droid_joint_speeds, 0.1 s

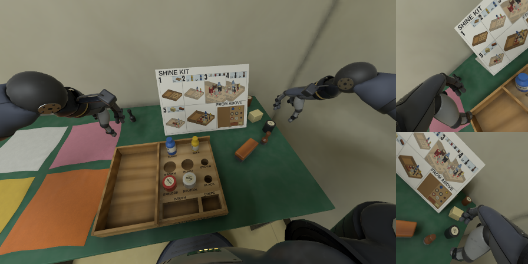R joints 75 93 -70 113 83 -60 17, 472 -443 170, -1 0 -100, 100 10 -1, 62, tips 15 10 125, 24 86 125, 6 88 125, -10 40 65, -21 40 59. L joints 86 56 -73 124 65 -83 57, 500 181 202, 0 -1 -100, -99 17 0, 43, tips 15 -18 125, 24 -76 125, 6 -75 125, -10 -40 67, -21 -40 59. Torso joints 632. Base. Head -12 49. Camera 126 -17 541, 65 -14 -75, -21 -98 0

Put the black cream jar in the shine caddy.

[-0.17, -0.25, -0.12, -0.46, 0.09, 0.32, -0.46, 0.30, 0.000, 0.000, 0.000, 0.000, 0.000, 0.000, 0.000, 0.000, 0.000, 0.000, 0.000, 0.000, 0.000, 0.000, 0.000, 0.00, 0.00, 0.00, 0.00, 0.00, 0.00, 0.00, 0.56, 0.000, 0.000, 0.000, 0.000, 0.000, 0.000, 0.000, 0.000, 0.000, 0.000, 0.000, 0.000, 0.000, 0.000, 0.000, 0.000, 0.000, 0.000, 0.00, 0.00, 0.00]
